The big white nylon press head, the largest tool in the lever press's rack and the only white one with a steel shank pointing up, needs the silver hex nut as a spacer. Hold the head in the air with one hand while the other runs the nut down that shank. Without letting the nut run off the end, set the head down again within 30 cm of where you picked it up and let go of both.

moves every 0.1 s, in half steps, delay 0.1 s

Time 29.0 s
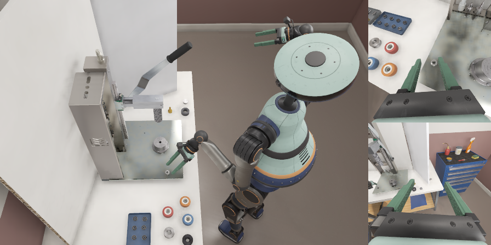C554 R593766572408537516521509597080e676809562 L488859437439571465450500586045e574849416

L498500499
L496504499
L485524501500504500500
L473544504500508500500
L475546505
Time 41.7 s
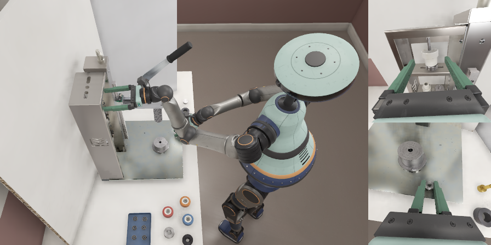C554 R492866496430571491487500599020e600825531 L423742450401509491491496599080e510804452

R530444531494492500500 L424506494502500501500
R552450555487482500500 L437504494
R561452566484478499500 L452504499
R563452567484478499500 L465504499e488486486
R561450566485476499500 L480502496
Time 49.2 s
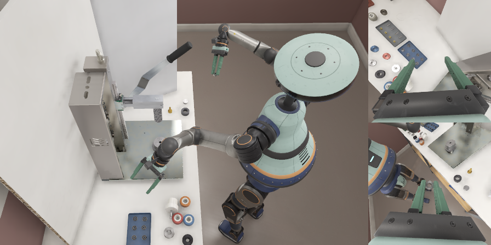C554 R545809552482564425423538551020e620791570 L460814393450580467423476559080e519814457

L552584483519482475500e503492509
L561582493517482474500e510494516
L571576502516484476500e514494521
L578574506517484474500e514492521
L579574509515482473500e516500516
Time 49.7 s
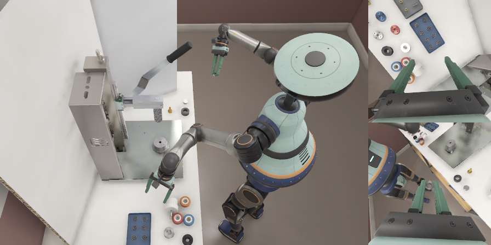C554 R545809552482564425423538551020e620791570 L477837391474594477411486543080e521812461

L577576508515482473500e512498514
L573570509514484475500e505492510
L544540506509492484500e501494504
L516514501
hold
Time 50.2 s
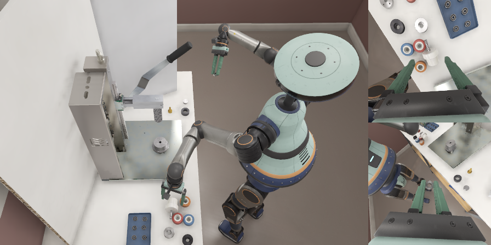C554 R545809552482564425423538551020e620791570 L493852393495599486405499531080e524811464

hold
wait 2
L497520501503486499500
L496540501504472499500
L494552500504468499500
L494556498504472499500
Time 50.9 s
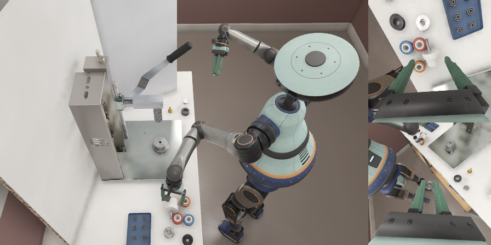C554 R545809552482564425423538551020e620791570 L493856394497599488403500524080e524812464

L497556495502482501500
L499554496500490500500
L499544496
L499536496
L499530496
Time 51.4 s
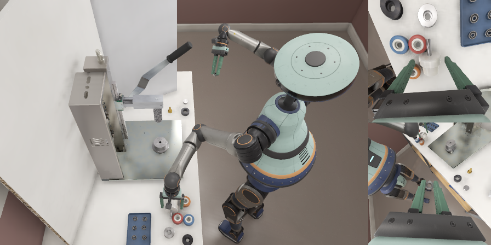C554 R545809552482564425423538551020e620791570 L492871393500599489400501506080e525815462

L501526498
L500516500
hold
hold
hold
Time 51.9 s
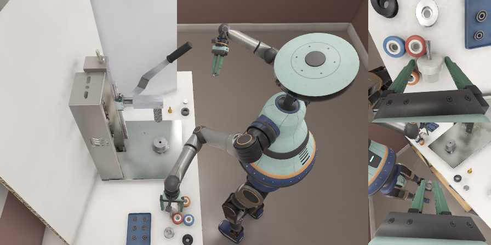C554 R545809552482564425423538551020e620791570 L492877392500599489400501506080e526817461

L501504498502500501460
L501508498502500501460
L501506498500500500460
hold
hold
L499500502500500500460
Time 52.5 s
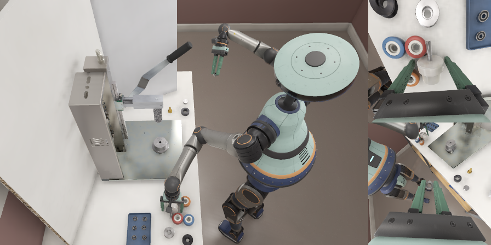C554 R545809552482564425423538551020e620791570 L493878392500599490400500506075e526818461

L500500500500500500460
L500500500500500500490
L500500500500500500490
L500500500500500500490
hold
Le505508497
L498500499e518526491
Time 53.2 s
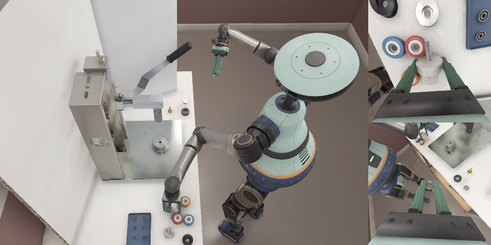C554 R545809552482564425423538551020e620791570 L493878392500599490400500506061e526818461

Le529542482
L500500500e535548478
Le534546473
Le535544471
L500496500e531538470
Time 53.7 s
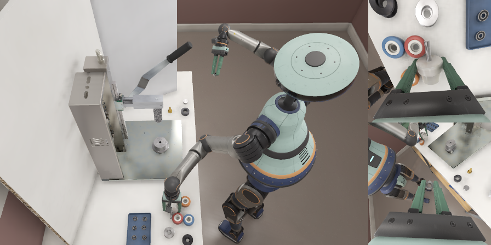C554 R545809552482564425423538551020e620791570 L492878392500599489400500505061e533828456

L500478500e512520481
L498452499499502502500
L491422495493504502500
L480402489486506504500
L468396481477510507500e475488494
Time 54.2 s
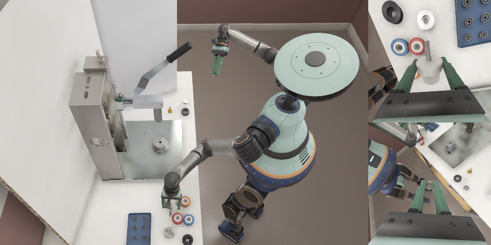C554 R545809552482564425423538551020e620791570 L491865391498599486400499507061e535831452

L458400474470512509500e478494489
L454404473465512510500e479494487
L452402472465514510500
L452402472465514510500
L454402473465514510500
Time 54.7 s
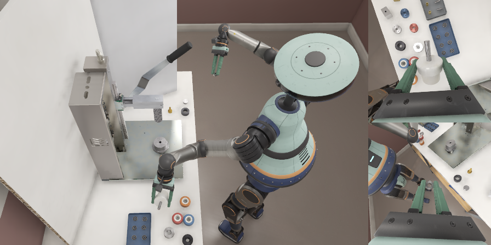C554 R545809552482564425423538551020e620791570 L481841384488591461402495519061e528828449

L454400474465514510500e474490477
L454400474467514510500e473490472
L452402474467514512500e473488474
L453402476467514512500e473488474
L457406484467516510500
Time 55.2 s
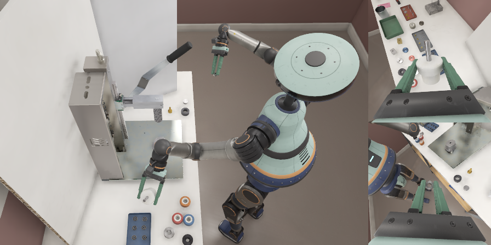C554 R545809552482564425423538551020e620791570 L467811376473570434406495534061e520825443

L461414496467518510500
L468434513471522512500
L479454533473526512500
L491484560478530510500
L503512581485532508500e565550513
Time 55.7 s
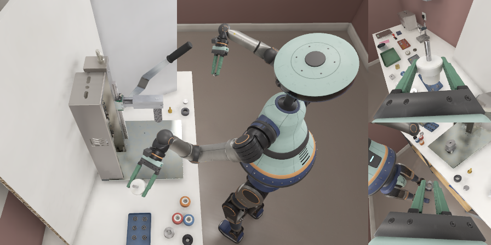C554 R545809552482564425423538551020e620791570 L458793379452547426415498553061e519825439

L514534593492530506500e582554514
L522548593496528505500e592550515
L525556597499530504500e596548508
L525556597499530502500e588548474
L525554597499528502500e577542449
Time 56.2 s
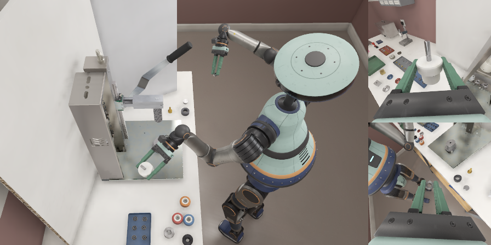C554 R545809552482564425423538551020e620791570 L463804405430539440434498576061e541839443

L526556595499528502500e572534446
L526558595499528502500e563528441
L527558597499528502500e558520443
L526554595499528504500e551512452
L527556597497530503500e546508456
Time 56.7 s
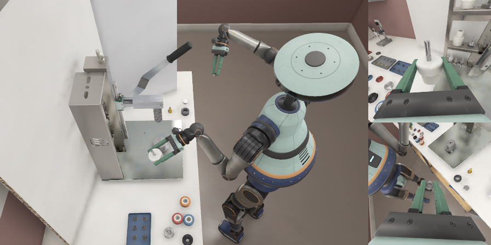C554 R545809552482564425423538551020e620791570 L469819431415536460457498590061e561848429

L527554597497530501500e534504459
L529552598497530501500e519502460
L536548598497530501500e500500456
L542540598496532501500e474498452
L548532600492534499500e451496457
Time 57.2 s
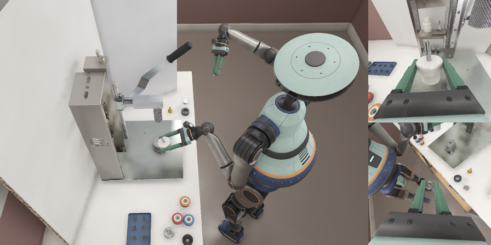C554 R545809552482564425423538551020e620791570 L477832459407533485484500599061e569849417

L553524597490536499500e438494469
L558516594490536499500e432492484
L561506589490536499500e429488500
L565498586486536498500e432488514
L566494582486536498500e448488530
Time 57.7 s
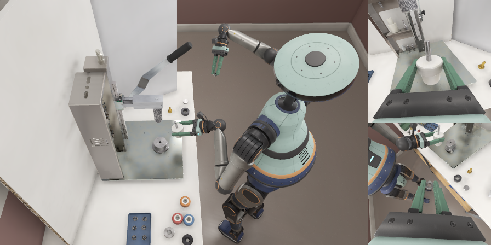C554 R545809552482564425423538551020e620791570 L493837485407533514518509598061e554847411

L566492580486536498500e462490538
R499500497 L568490581487536496500e467490548
R490506484 L570490582487536496500e481492553
R481512469 L570490582486536498500e490494556
R474516462 L570490582486536498500e492490558
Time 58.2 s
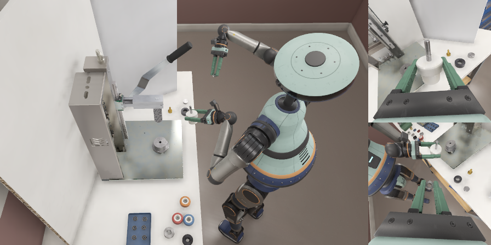C554 R544810550482564425423538551020e619791570 L512835508417540539550520584061e544845422

R474516462 L571490580489536496500e496490558
R476514463 L573490580489536496500
R478514465 L568490575488534498500
R485508481 L542494545492522498500
L515498513
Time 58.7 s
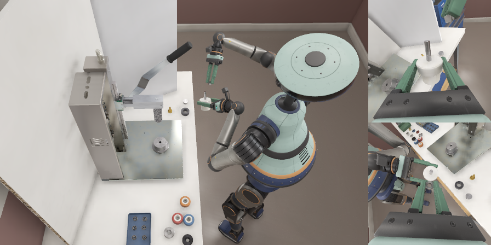C554 R538814540482564425423538551020e616794567 L530833530434547558574527562061e545842438

hold
hold
L500498500
hold
R494500487499500497500
R481500469497500497500
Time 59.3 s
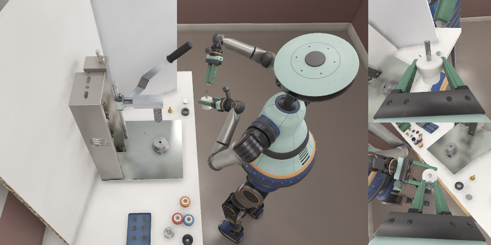C554 R537814540482564425423538551020e615795567 L531833530435548559575527561061e545842439

R473502460496500499500
R475504467
R483506480
R492510487
R499512491
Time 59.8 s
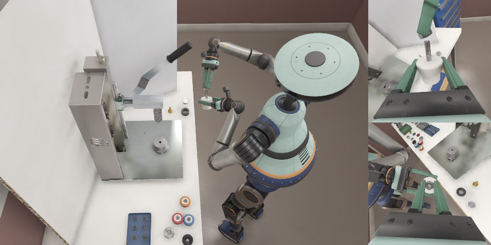C554 R532815532483562424423540550020e611795564 L531833530435548559575527561061e545842439

R500510494
R503508497
R504506499
R508506502
R511506506
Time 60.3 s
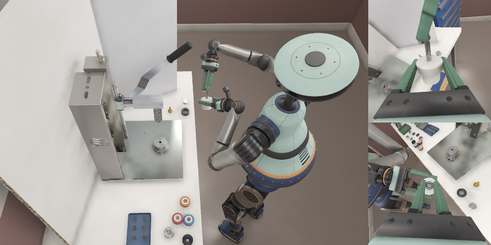C554 R532817530483562424423540550020e611797564 L531833530435548559575527560061e545842439

R509506505495502503500
R507506504488506511500
R507506504482510517500 L496496499502498501500
R506504502481512519500
R504506499481512519500
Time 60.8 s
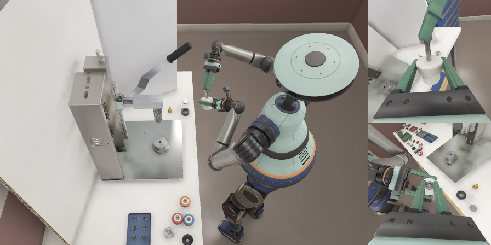C554 R533817531476556420422538550020e617802565 L531833530435549559575528560061e545842439

R503506499482510517500
R501506498487514508500
R499506496496522494500
R499508496501526485500
R500510494503526484500
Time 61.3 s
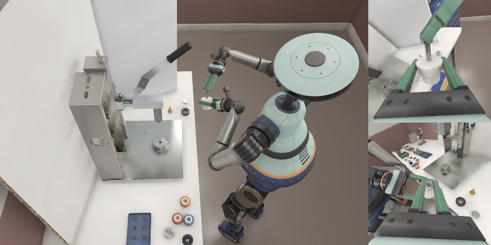C554 R533817531456539419427537557020e628811565 L531833530435548559575528560061e545842439

R499510496502520486500
R501508496501510492500
hold
hold
hold
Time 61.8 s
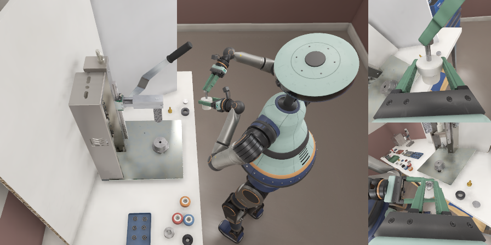C554 R533818531448544427439542568020e633810567 L531833530435548559575528561061e545842439

R502512492501502498500
R502522488501506496500
R502526486500508494500
R502524488500508494500
R502524488502510494500
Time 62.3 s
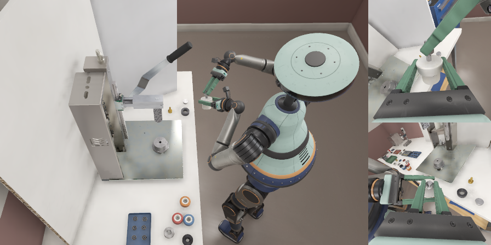C554 R533822529446546429444544570020e635812566 L531833530435548559575527561061e545842439

R501522490502514492500
R502516492501520490500
R502512494499522489500
R501508496501512492500
hold
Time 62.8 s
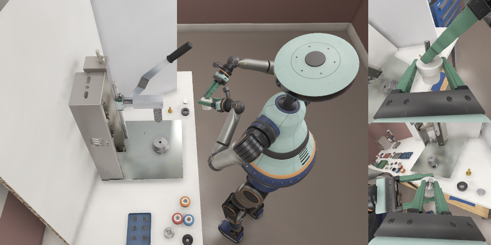C554 R533826527440551439459547579020e639812567 L531833530435548559575528560061e545842439

hold
hold
R501506496498486506500
R501506496498472512500
R501506496499468516500
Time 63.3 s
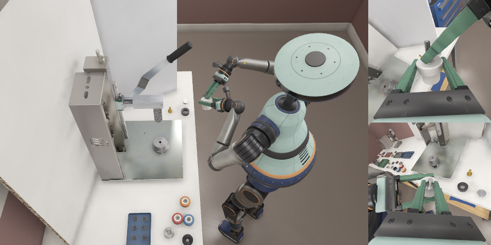C554 R533826527441550437456546577020e639812567 L531833530435548559575528561061e545842439

R502506494499472515500
R502506494501494503500
R501506496501518490500
R501508498501528484500
R501508498502528482500
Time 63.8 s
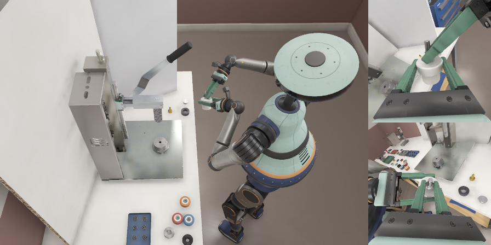C554 R533826527445546431446544572020e637813566 L531833530435548559575528561061e545842439

R501506498502518488500
hold
hold
R501508496500486506500
R502506494498472514500
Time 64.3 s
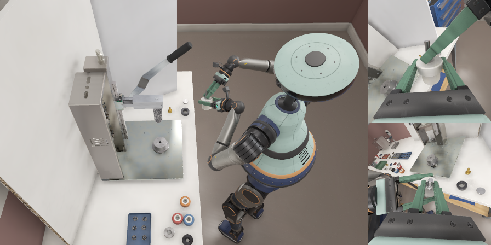C554 R533826527440552439460547579020e639811567 L531833530435548559575528560061e545842439

R502506494499466516500
R502506494499470515500
R501506496501494503500
R501508496502518488500
R501508498501528484500 L502496501
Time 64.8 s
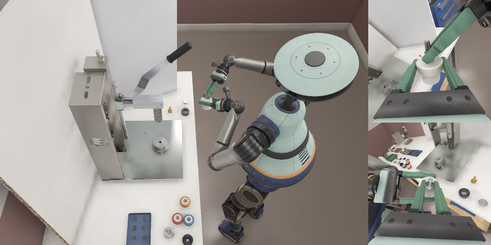C554 R533826527446546429443543570020e635814565 L531833530435548559575528561061e545842439

R501508498501528484500
R501506498502518488500
R501506496
hold
hold
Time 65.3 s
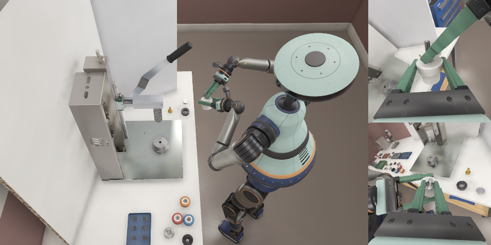C554 R533826527440552439460547579020e639811567 L531833530435548559575528561061e545842439

R501504498501500498516
R501502498
hold
hold
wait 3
R518482516
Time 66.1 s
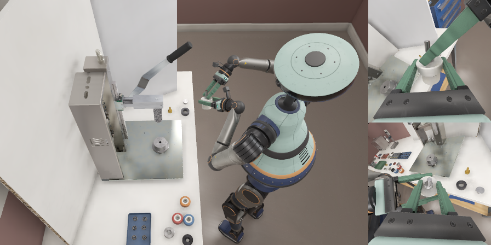C554 R533826527440552440461547579036e639811567 L531833530435547559575527561061e545842439

R537462535 L500502500
R543454548504500501500 L501510496
R548462547510500503500 L497510491502498501500
R552474546518500502500 L476478484512494508500
R554484547525500502500 L454442481520488515500
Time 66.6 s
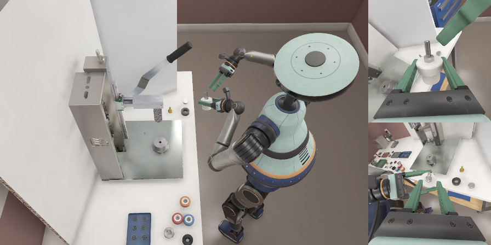C554 R542818536439554442461544581036e648806571 L530834530434547559574527561061e545843437

R553492544528502503500 L443426481525484519500
R552498540530502504500 L441422481527484521500
R550498539530502504500 L442420479529484522500e470490488
R550498539531500502500 L442422477529484520500e468488490
R550500539531500502500 L444424478527484519500e471488493
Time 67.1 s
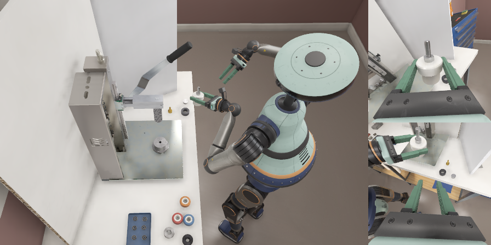C554 R556816549436565459461519590036e663798572 L516815524421520557561523576061e539841434

R547498536528502503500 L444422478527484519500e472486495
R529498522518502502500 L446418472525482521500e474486502
R508500507 L450412465523480520500e476484509
L455408456517476520500e477482518
R500500500 L462404448513472519500e477478524
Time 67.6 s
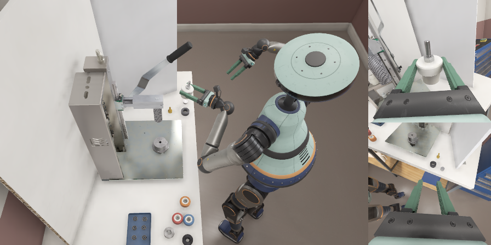C554 R565816556434571474462499593036e674792570 L502793515411492545543512589061e532837433

L473402441507470517500e479476533
L482404438499470515500e481472540
L492408434494468513500e485472546
L500408429491466510500e509480556
L504410428487466508500e528488562
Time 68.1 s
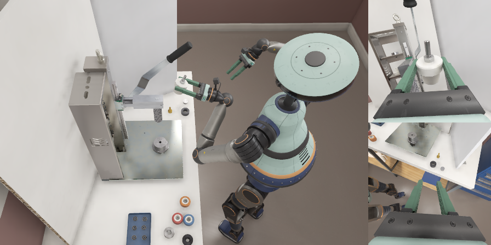C554 R565816556435571473462500593036e674792570 L495767499404476518515514598061e526830443

L506412428487466508500e530484562
L501414427487466506500e515472557
L491416424488466505500
L474426424494470500500
L452440428499476496500
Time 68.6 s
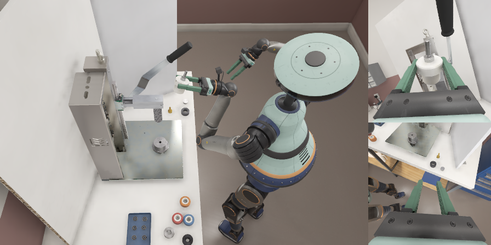C554 R565816556434571473462500593036e674792570 L496743478404473490483526595061e530823459

L427462439505486491500
L409484449512496489500e464476486
L401502462518502485500e470486482
L396514470520508483500e480490485
L395520479520510483500e483490488
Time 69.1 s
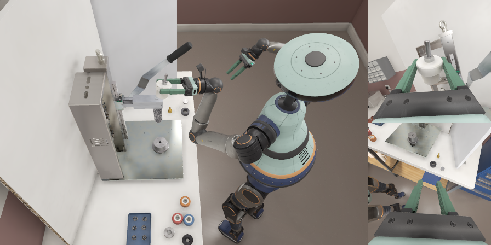C554 R565816556434571473462500593036e674792570 L478735463404482478474522594061e521814459

L395522479522510484500e482488490
L395522479523510482500e478484489
L397520479523512482500
L397520479522512484500
L397520481521510486500
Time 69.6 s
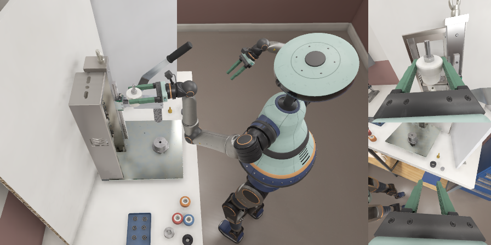C554 R565816556434571473462500593036e674792570 L447741455401504486486504599061e516809456

L396510485513506492500
L396500491505502497500
L395494493e467464472
L401492495e467460472
L414496493e474464477
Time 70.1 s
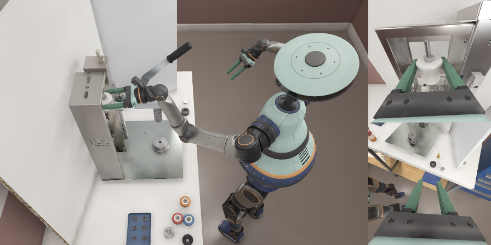C554 R565816556434571473462500593036e674792570 L418743451401512491490495599061e508800452

L434500497e482472484
L462504500e489486488
L487506500
L497510501
L499510502
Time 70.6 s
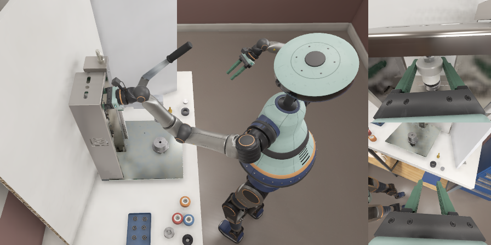C554 R565816556435571473462500593036e674792570 L403743449401512491491495599061e504794448

hold
L501504503501500498500
hold
hold
L499502502501500498520
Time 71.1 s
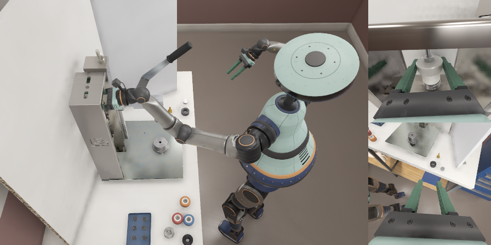C554 R565816556434571473462500593036e674792570 L403744449401512491490495599061e504795448

L499500502
hold
hold
hold
hold
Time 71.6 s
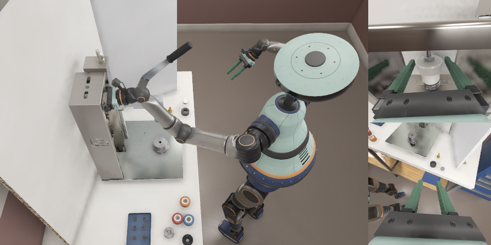C554 R565816556434571473462500593036e674792570 L403744449401512491490495599080e504795448

hold
hold
L529500501
L561500505
L586498507
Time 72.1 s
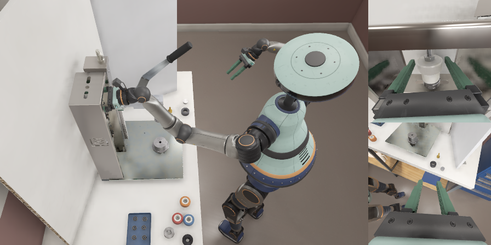C554 R565816556435571473462500593036e674792570 L405744449401512491490494599080e505796449

L601498507
L607500507498500499500
L604508504499500497500
L576540479504502487500e520530504
L544572449508502475500e511528493
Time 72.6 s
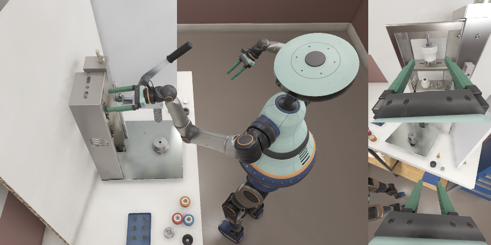C554 R565816556435571473462500593036e674792570 L432744452401512492491495599080e512806455

L528588433508504469500e519518512
L525590435508504469500e531504540
L527588435507502471500e533492547
L526588433507500473500e528484543
L523588430504498474500e521480538
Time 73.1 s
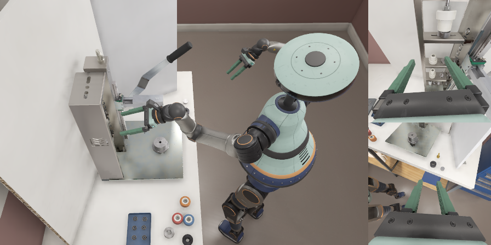C554 R565816556434571473462500593036e674792570 L442767436407537497493489599080e519809461

L521588429504496476500e514480528
L523586430501496477500e505482516
L521584429500496479500e498488506
L519584428500494481500e494490500
L520584426498494480500e487498489
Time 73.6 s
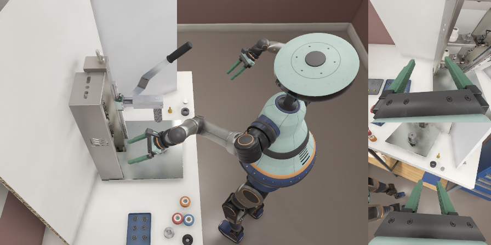C554 R565816556434571473462500593036e674792570 L448789419416555498489487599080e522805467

L520584426497494482500e483496486
L520582426499494483500e481500481
L525582430500494481500e480496479
L532586433499494479500e483506475
L541584440499496479500e484508478
